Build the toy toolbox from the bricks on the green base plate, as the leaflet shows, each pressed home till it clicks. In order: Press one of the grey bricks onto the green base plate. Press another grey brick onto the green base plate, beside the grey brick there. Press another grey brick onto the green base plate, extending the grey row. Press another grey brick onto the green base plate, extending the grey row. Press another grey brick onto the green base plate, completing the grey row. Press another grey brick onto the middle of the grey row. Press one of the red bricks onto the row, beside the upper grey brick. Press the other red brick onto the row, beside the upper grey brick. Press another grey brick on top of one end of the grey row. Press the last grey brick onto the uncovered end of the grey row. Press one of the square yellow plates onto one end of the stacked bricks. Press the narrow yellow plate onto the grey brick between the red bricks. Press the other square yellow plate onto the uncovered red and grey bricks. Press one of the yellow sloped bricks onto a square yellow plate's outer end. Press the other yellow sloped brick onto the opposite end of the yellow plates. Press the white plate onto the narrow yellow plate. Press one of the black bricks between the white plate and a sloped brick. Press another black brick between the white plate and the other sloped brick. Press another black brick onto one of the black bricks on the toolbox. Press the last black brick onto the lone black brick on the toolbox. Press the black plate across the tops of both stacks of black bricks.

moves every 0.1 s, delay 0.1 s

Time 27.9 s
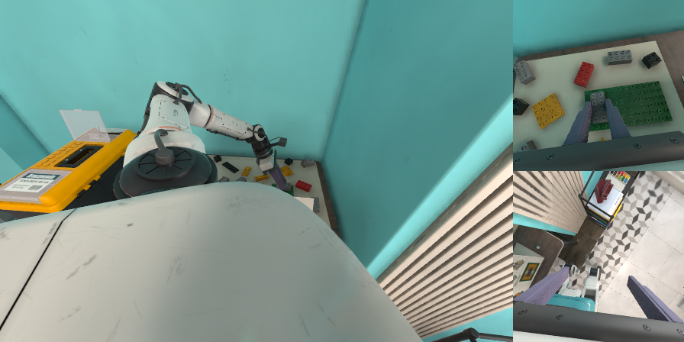C539 R577550215500600500531500405128e572496141 L527642396547588496491500400030e449541357 E573540

L499505501
L500505500
L500506500
L500508500
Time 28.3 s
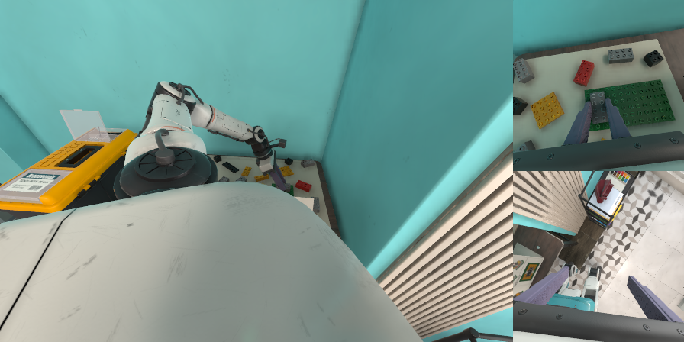C539 R577550215500600500531500405128e572496141 L527644397547588496491500400030e450542357 E573540

L500512500
L501515499
L501514499
hold
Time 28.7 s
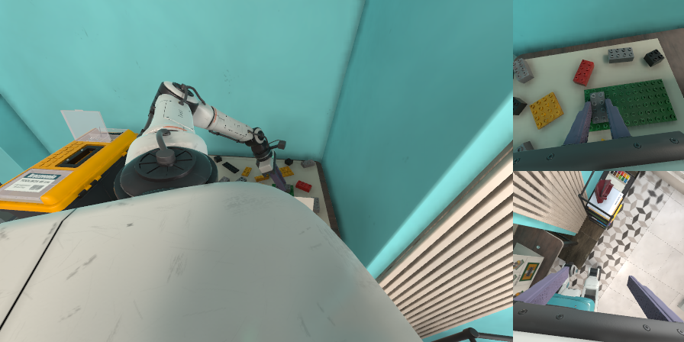C539 R577551215500600501531500405128e573496142 L527645397548588496491500400030e452542358 E573540

hold
L500507500500500501510
L499502500500500501515
L500501500
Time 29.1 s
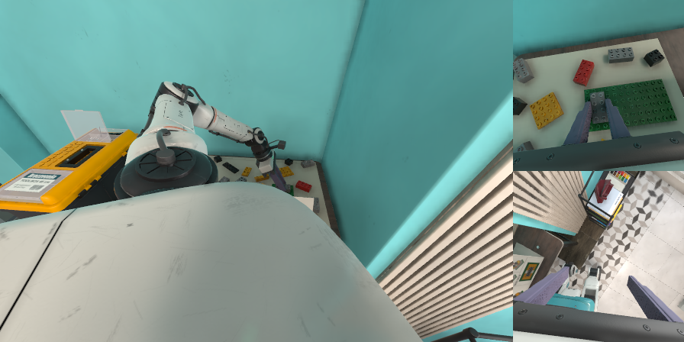C539 R577551215500600500531500405128e572496141 L527644397548588496491500400030e450542357 E573540

hold
hold
L500497500500500500532
L500486500
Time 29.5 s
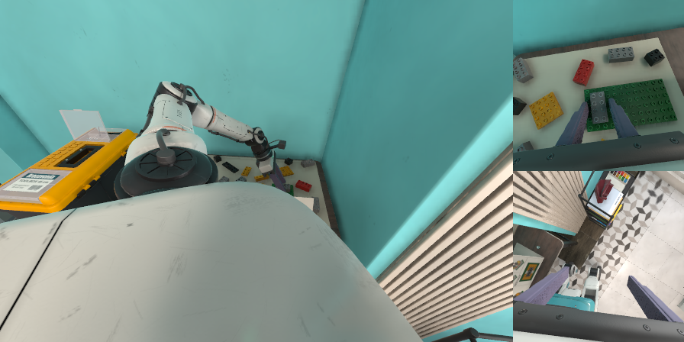C539 R577550215500600500531500405128e572496141 L527645396547588496491500400056e450541357 E573540

L496475501500499501500
L476475506500491504500
L455482510500482507500
L445490513499477508500
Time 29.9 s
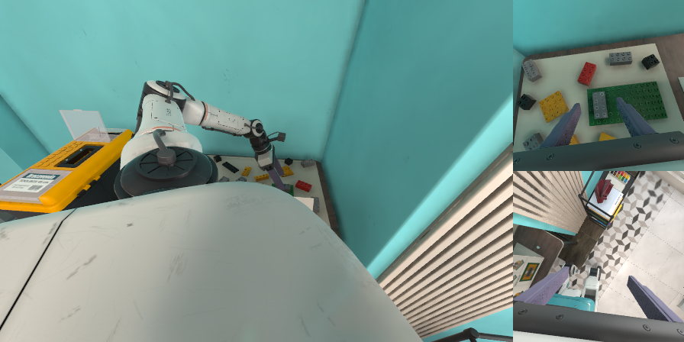C539 R577550215500600500531500405128e572496141 L519635398543590501501500400077e439538352 E573540

L442496514498476508500e473490483
L441500514498475508500e478492485
L441501514497475508500
L440502514496476508500
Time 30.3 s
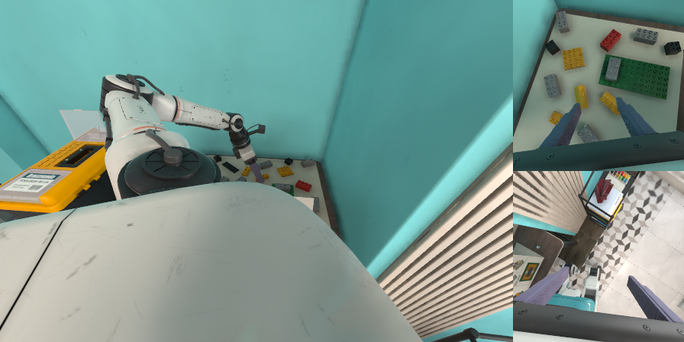C539 R577550215500600500531500405128e572496141 L493634404530595512538500408077e429534345 E573540

L441503514496476508500
L442505514495476508500
L441506514494476507500e500500500
L442507514494476506500e502506503
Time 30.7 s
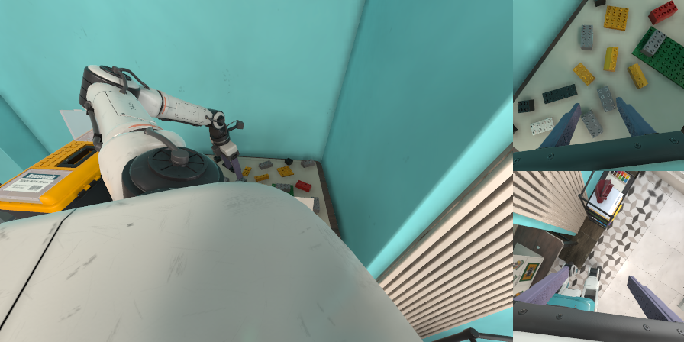C539 R577551215500600500531500405128e572496141 L466635409514598512569500428077e428531343 E573540

L443508514494477506500
L444510514493477505500
L447512513493477504500
L459511510495483503500
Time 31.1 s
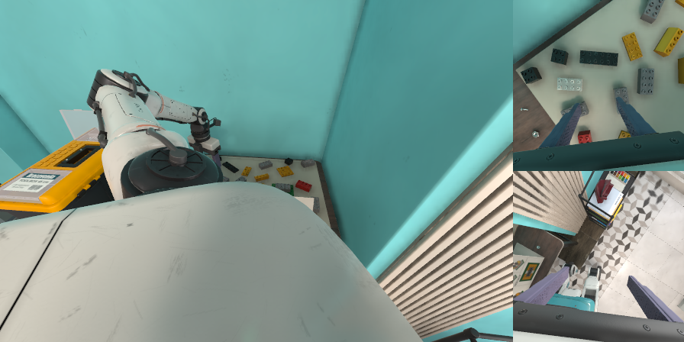C539 R577550215500600500531500405128e572496141 L441639415503600504591499458077e433536348 E573540

L474508507497489503500
L488503504
L496501502500499501500
hold
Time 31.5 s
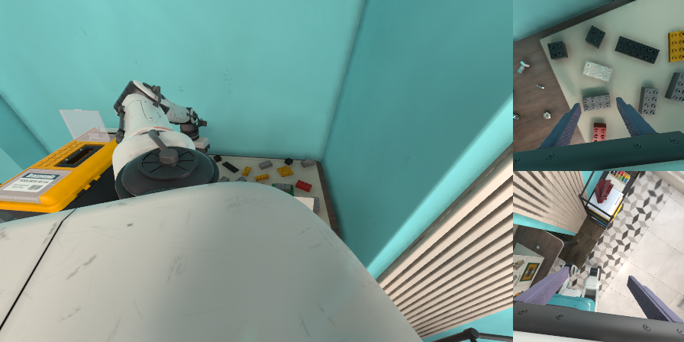C540 R577550215500600500531500405128e572496141 L431642417501600500596499471077e437540350 E573540

hold
L499507501
L498513502
L499514502e506512502
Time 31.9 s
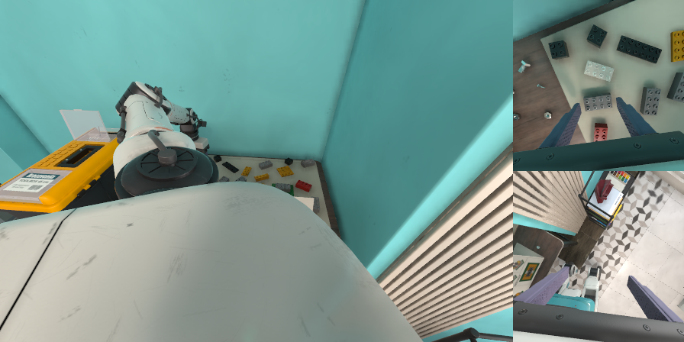C539 R577550215500600500531500405128e572496141 L431643417500600500596500472077e438541351 E573540

L499511501500500500460e502513500
L500507500500500500460e498510497
L500504500500500500460e497508497
L500502500500500500460e498504498
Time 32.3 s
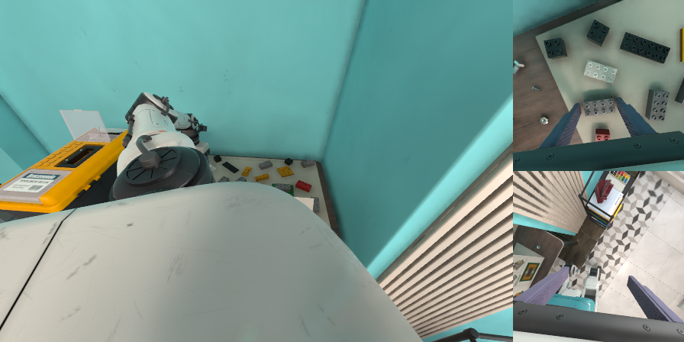C539 R577550215500600500531500405128e572496141 L430648418500600500596500471063e439547351 E573540

L500501500500500500490e499501499
L500501500500500500490
L500501500500500500490
hold
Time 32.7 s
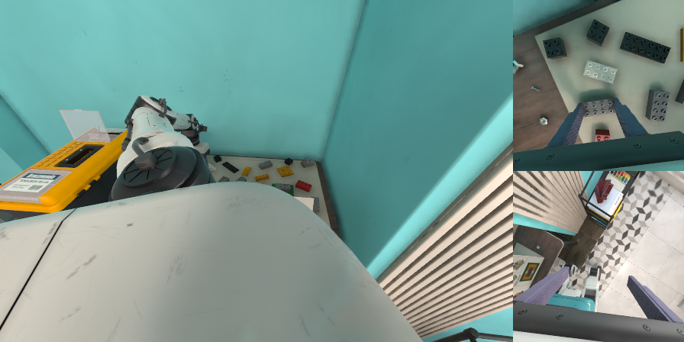C539 R577550215500600500531500405128e572496141 L430648418500600500596500471063e438547351 E573540

hold
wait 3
L501489499
L506478497500499500500
L524477491500498500500
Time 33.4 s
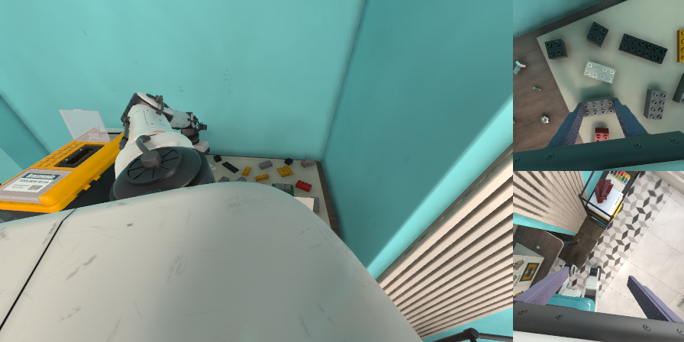C540 R577550215500600500531500405128e572496141 L432643417500600500596500472063e436543350 E573540

L543482485500497500500e488477492
L552488483500497500500e491484493
L553491483500497499500
L553494482499497499500
